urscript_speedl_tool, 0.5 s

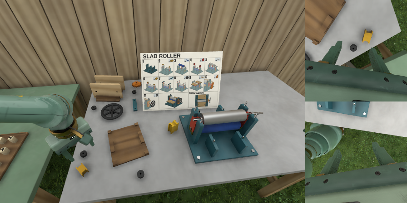R 396 263 207, -1 100 1, 88 0 48, 76. L -253 467 247, 1 100 0, -66 1 -75, 66. Base. Head -6 43. Camera 567, 0 68 73, 100 0 0

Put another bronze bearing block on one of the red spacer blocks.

speedl(in_tool([0.000, 0.000, 0.000, 0.00, 0.00, 0.00]), a=5) # right
rq_move(80) # right
speedl(in_tool([0.000, 0.000, 0.000, 0.00, 0.00, 0.00]), a=5) # left
rq_move(101) # left
set_base([-0.024, 0.024, 0.069])
set_head([0.00, 0.00])
